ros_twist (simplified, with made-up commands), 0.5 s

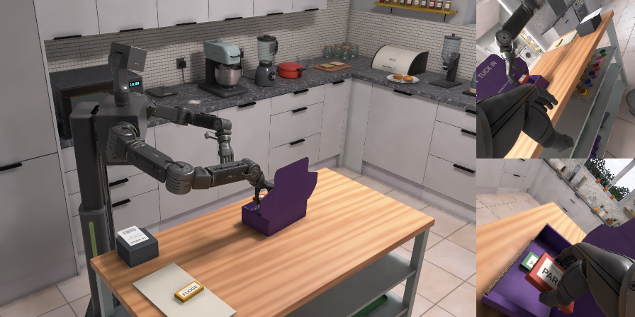R 628 -205 118, -1 0 -100, 82 58 -1, 49, tips 13 8 104, 17 70 105, 4 70 105, -10 70 102, -24 68 92. L 472 103 119, 0 -5 -100, -13 99 -5, 60, tips 13 -3 105, 18 -75 105, 4 -75 105, -11 -76 102, -23 -75 91. Base. Camera 407 -1911 1107, 6 90 -42, 100 -6 1

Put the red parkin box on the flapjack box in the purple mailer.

right_twist: {linear: {x: 0.058, y: 0.047, z: -0.003}, angular: {x: 0.01, y: 0.00, z: 0.10}}
right_gripper: {position: 0.034}
right_thumb: {thumb_x: 0.000, thumb_y: 0.000, thumb_z: 0.000}
right_index: {index_x: 0.000, index_y: 0.000, index_z: 0.000}
right_middle: {middle_x: 0.000, middle_y: 0.000, middle_z: 0.000}
right_ring: {ring_x: 0.000, ring_y: 0.000, ring_z: 0.000}
right_little: {little_x: 0.000, little_y: 0.000, little_z: 0.000}
left_twist: {linear: {x: 0.000, y: 0.002, z: 0.000}, angular: {x: 0.00, y: 0.00, z: 0.00}}
left_gripper: {position: 0.060}
left_thumb: {thumb_x: 0.000, thumb_y: 0.000, thumb_z: 0.000}
left_index: {index_x: 0.000, index_y: 0.000, index_z: 0.000}
left_middle: {middle_x: 0.000, middle_y: 0.000, middle_z: 0.000}
left_ring: {ring_x: 0.000, ring_y: 0.000, ring_z: 0.000}
left_little: {little_x: 0.000, little_y: 0.000, little_z: 0.000}
cmd_vel: {linear: {x: 0.000, y: 0.000}, angular: {z: 0.000}}
